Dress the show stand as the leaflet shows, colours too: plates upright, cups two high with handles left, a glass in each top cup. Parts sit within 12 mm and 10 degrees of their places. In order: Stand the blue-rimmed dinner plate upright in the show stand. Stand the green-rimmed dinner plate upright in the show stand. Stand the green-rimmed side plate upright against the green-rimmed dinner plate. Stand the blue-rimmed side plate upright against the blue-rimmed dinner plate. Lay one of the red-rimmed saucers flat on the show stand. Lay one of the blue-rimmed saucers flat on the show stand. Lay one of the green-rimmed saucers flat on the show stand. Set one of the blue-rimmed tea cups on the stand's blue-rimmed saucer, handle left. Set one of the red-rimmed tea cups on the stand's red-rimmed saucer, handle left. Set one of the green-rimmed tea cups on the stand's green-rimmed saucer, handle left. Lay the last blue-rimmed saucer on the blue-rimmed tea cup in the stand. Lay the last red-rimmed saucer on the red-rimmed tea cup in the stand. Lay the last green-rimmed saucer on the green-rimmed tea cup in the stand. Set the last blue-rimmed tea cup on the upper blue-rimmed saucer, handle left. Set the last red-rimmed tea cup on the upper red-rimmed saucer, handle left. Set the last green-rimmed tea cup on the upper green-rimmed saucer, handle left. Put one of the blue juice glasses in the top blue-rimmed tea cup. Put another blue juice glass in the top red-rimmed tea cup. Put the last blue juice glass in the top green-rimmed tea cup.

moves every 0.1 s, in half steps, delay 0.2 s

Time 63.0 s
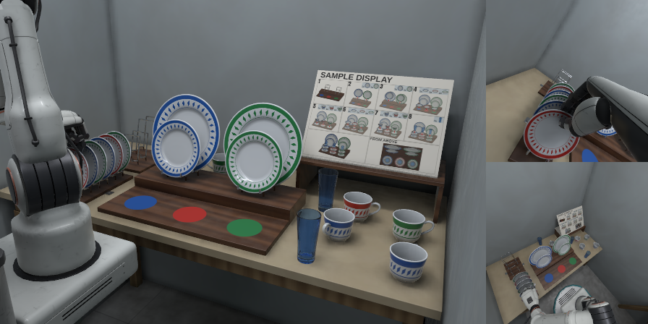C521 R365614567516592535538462584002t521555677i534576679m509579678r486557594l470555585e394496456

Rt505536483r500500496l501501496
Rr500500496l501501496
R500496500i494482492r500500496
R500494500m497484492r500501496l500501497
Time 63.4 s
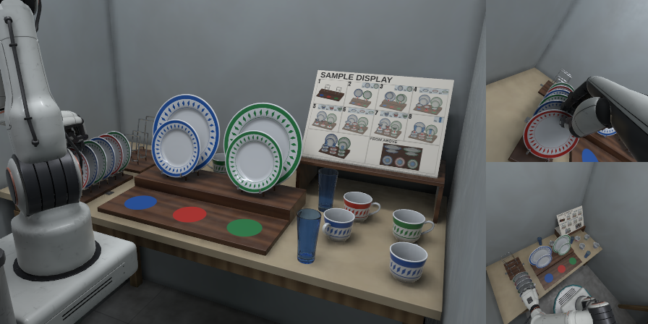C521 R365614567516593535538462584000t522558676i535575678m510577677r486557589l470556579e394496456

R502490500498500502500r500501496l500501497
R504480502492500503500
R508472505485500507500r499501496l500501497
R514466503479504512500
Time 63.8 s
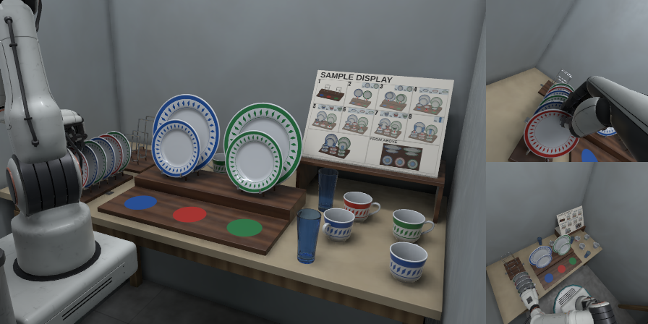C521 R365613567515593533539464585000t521558675i533575678m509576677r486558583l470557575e395496455

R520462498476508516500
R533466489478514520500r500502499l500501499
R548474479480520520500
R563486470482524520500
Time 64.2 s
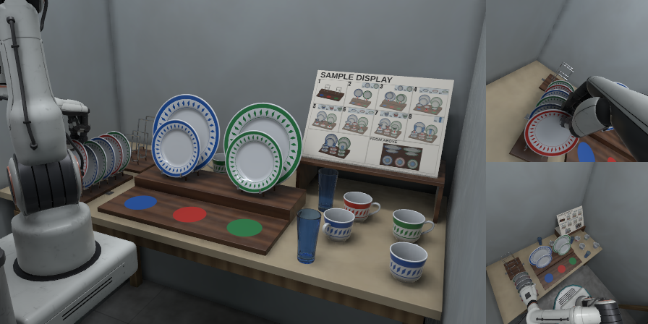C521 R367606567507598518545481587000t521558675i533575678m509576677r486559580l469558573e399494450

R574494463484528521500
R586502462486530521500
R594508465486530521500
R600514465486530519500
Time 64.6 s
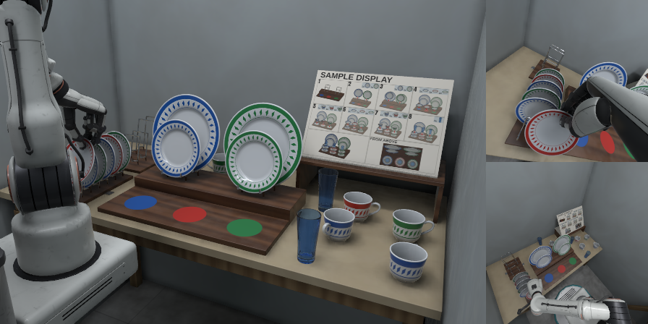C521 R380604560493600506562500578000t521558675i533575678m509576677r486560580l469559572e405494443

R602518468486530517500
R606522468486532517500
R608524468488532517500
R608526468488532515500
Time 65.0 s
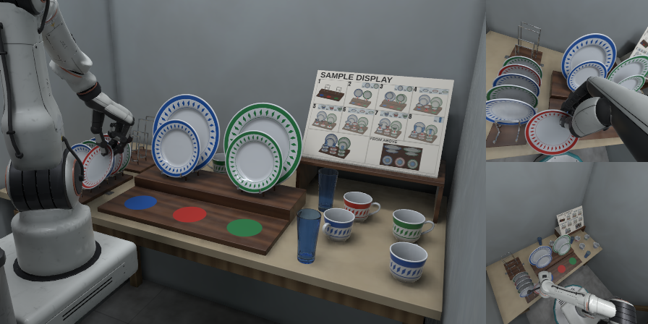C521 R401608552478597499576518562000t521558675i533575678m509576677r486560580l469559572e407494436

R610528466488534515500
R608528466488534515500
R610530464488532515500
R608532464488532515500
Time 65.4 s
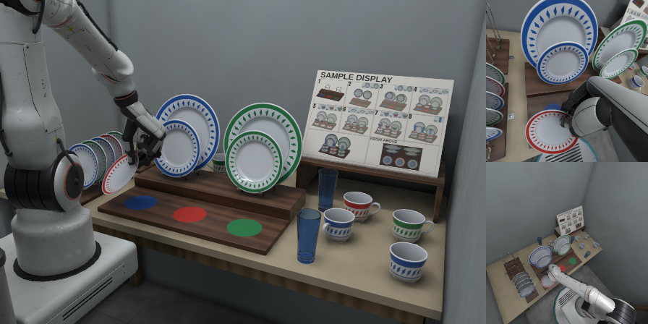C521 R423613546464593499585534540000t521558675i533575678m509576677r486560580l469559572e405494438

R610532464490534515500
R606532462490532515500
R604532462490532517500
R602534462490532517500
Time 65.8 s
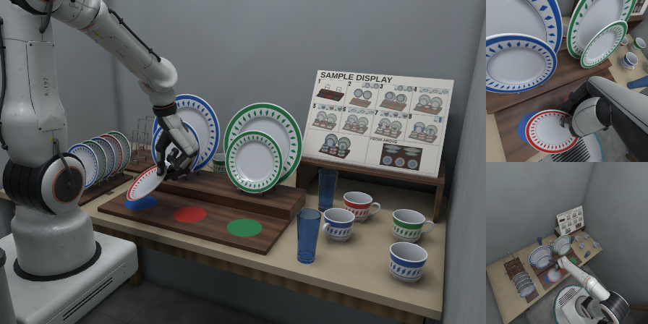C521 R446619539451587503586548516000t521558675i533575678m509576677r486560580l469559572e408494446

R596534463490532517500
R582532468492530515500
R567530472493526513500
R544522480495520510500
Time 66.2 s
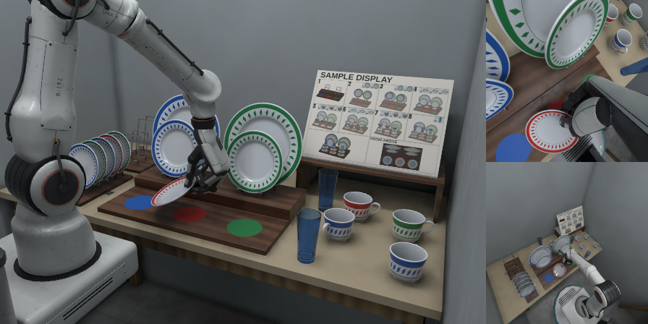C521 R466626532440579511579561493000t521558675i533575678m509576677r486560580l469559572e419496456

R525512488495512506500
R509504495
hold
hold
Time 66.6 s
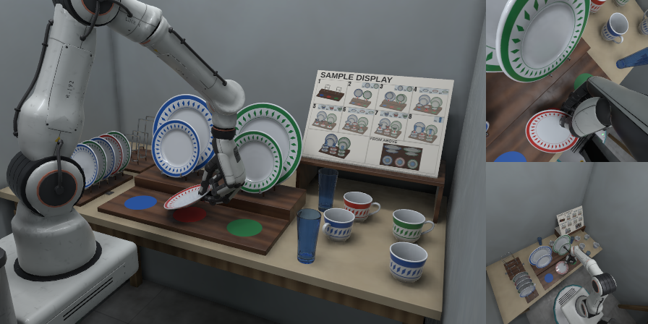C521 R475630529436575516573566481000t521558675i533575678m509576677r486560580l469559572e428499461

R500498498
R500500498
R500508500500502500500
R498520500
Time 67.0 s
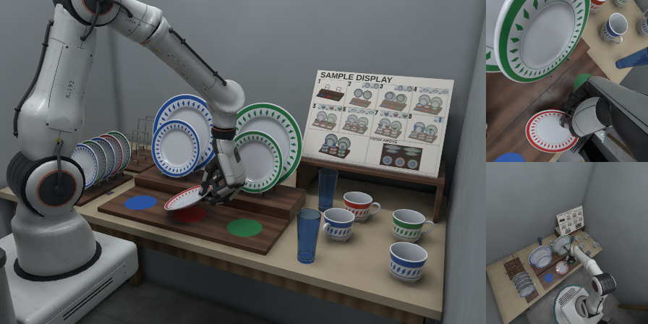C521 R475630529437576516573565481000t521558675i533575678m509576677r486560580l469559572e428499462

R498532502500502502500
R500536502
R500530500500502500500
R498520500t503527489i497486494m499488494r500501499
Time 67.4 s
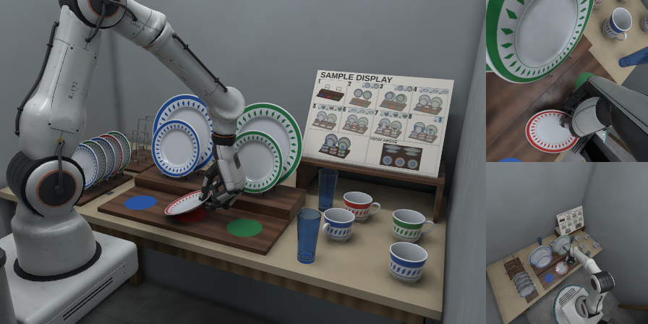C521 R475636529436575516573566480000t521558675i533575678m509576677r486560580l469559572e430500464

R498512498t501509497i499495498m500496498
R500508498t500499500i500501500m500501500r500499500
Rt500499500m500501500r500499500
Rt500498500i499501500m500501500
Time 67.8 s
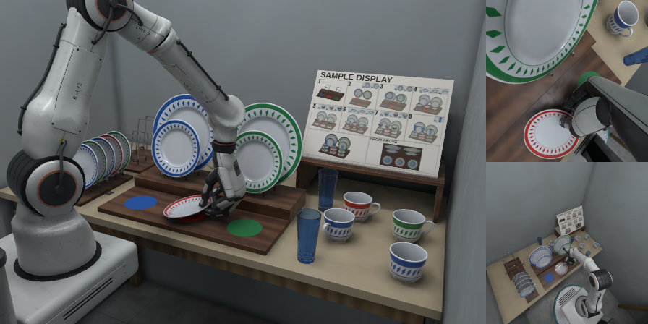C521 R475640529436575517573566480000t521557676i534576678m509577677r486561579l469559572e433502466

R498498500t500498500i499502500m500502500
Rt500495500i500506500m500505500r500500502l500499502
Rt500495500i500507499m500506500r500499505
Ri500504499l501497507
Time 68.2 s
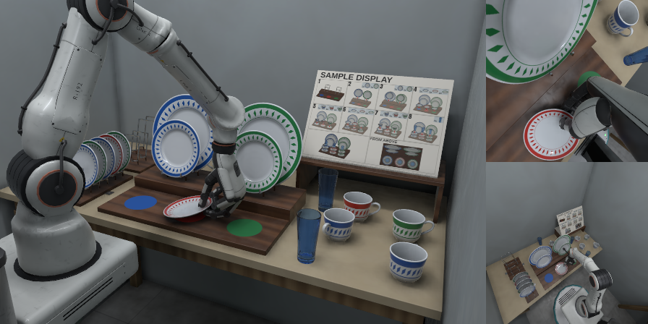C521 R474641529437576517573566480004t521554676i533579678m509580677r486560580l469559572e433502466

Rt500498501i500501500r500498509l501498505
Rl502497505
Rr500499506l501498504
R498498498m500500501
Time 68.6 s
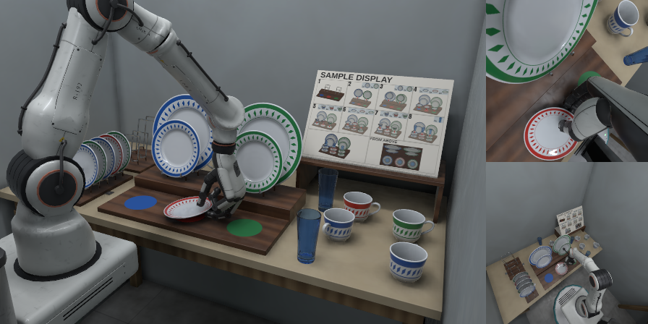C521 R474641529437576517573565480015t521549676i533585678m509585677r486558588l469556579e433502466

Rr499500503l500500502
Rl500501502
Rm500499500
Ri500499500l500501502
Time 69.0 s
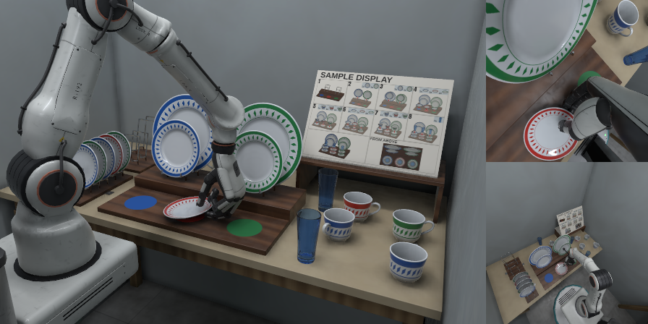C521 R474640529437576517573565480015t521549677i533585678m509585678r486557593l470554583e433502466

R502498498
R506498497
R517498496i500499500
R527496493
R531488491498500502500
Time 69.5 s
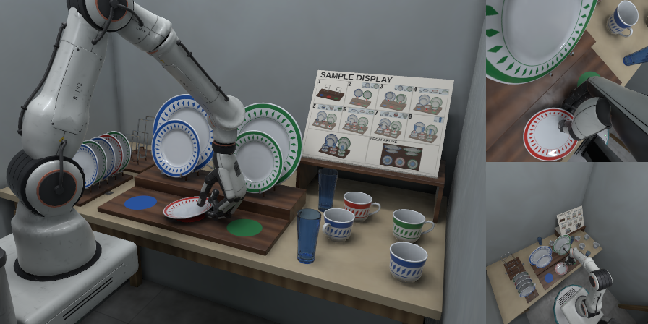C521 R475640529437576517573565480014t521549677i534584678m509585678r485557594l469556585e433502466

R531478491i500499499
R523466494500498498500
R508454499503494494500
R485452509503488488500t500498500i500503501m500502500
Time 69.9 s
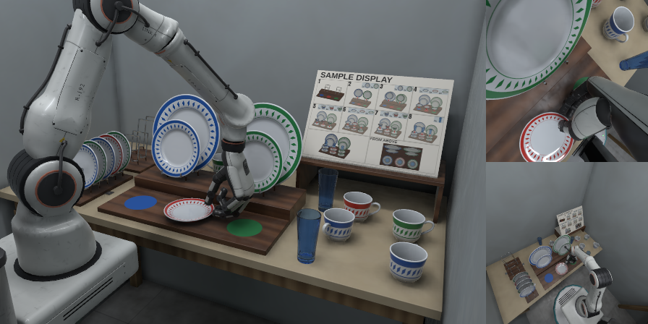C521 R481638527436575516572566479014t521549677i534583678m509585678r485557594l469556585e436503466

R458458518506482484500
R435464528506478480500
R418468534508474477500i500501500
R408470539508472477500
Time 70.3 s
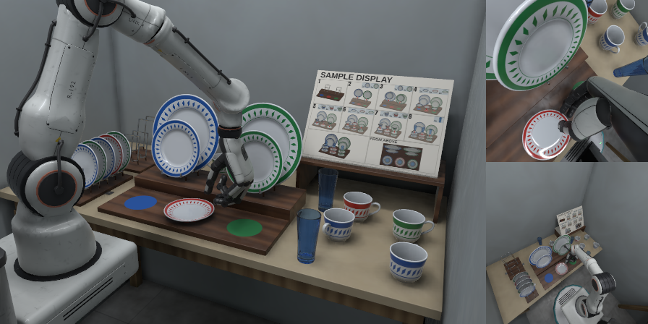C521 R479629529441580513579560487017t521548677i534585678m509586678r485557594l469556585e428499461

R402470541508472477500
R399472542510472479500
R400472540510472479500
R398472540510472479500
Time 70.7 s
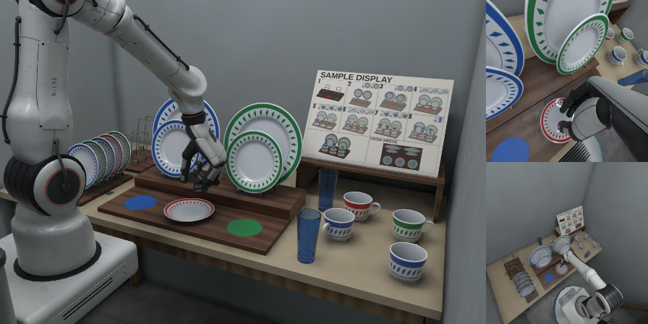C521 R461623537455589507589545507018t521547677i534586678m509587678r485557594l469556585e413495452

R398472540512472481500
R396474538512472481500
R398474538512472481500
R398474538512472483500
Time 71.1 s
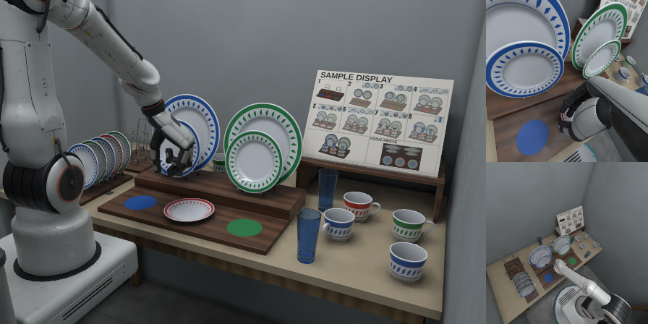C521 R440617546470595506592527529018t521547677i534586678m509587678r485557594l469556585e406494442

R398476536512470483500
R400478537512470481500
R400478537512472481500
R400480535512472481500
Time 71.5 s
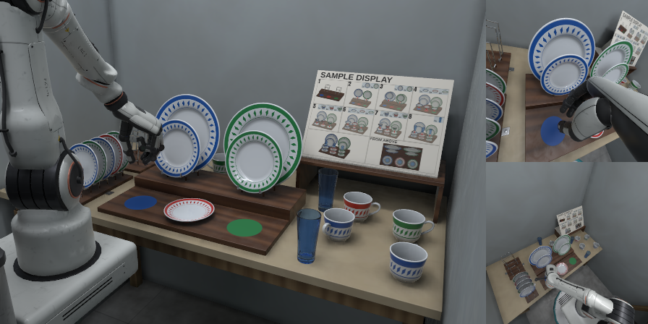C521 R418612554484598509586510550018t521547677i534586678m509587678r485557594l469556585e406494438

R402480533512472481500
R404482533514472481500
R406484535514472481500
R412488534512472481500
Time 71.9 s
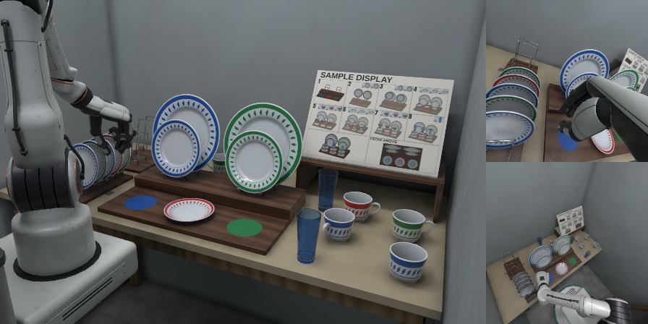C521 R397608562498599515573491567018t521547677i534586678m509587678r485557594l469556585e405494442

R418488534514472481500
R431494531514474481500
R443498529512476483500
R460500522509480487500
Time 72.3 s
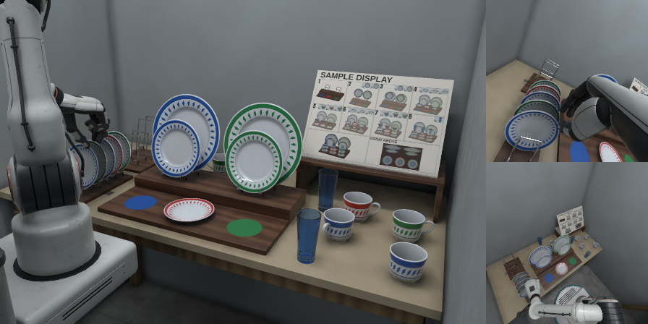C521 R378604570510596526555473579018t521547677i534586678m509587678r485557594l469556585e401494450

R477500514507486491500
R489500505504492496500
R498500502
R502500500502500500500
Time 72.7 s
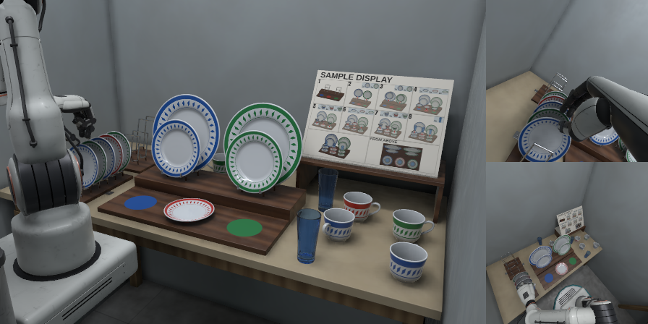C521 R368604576517593534539462584018t521547677i534586678m509587678r485557594l469556585e396495455

hold
R502498498
R504500498
R506508497
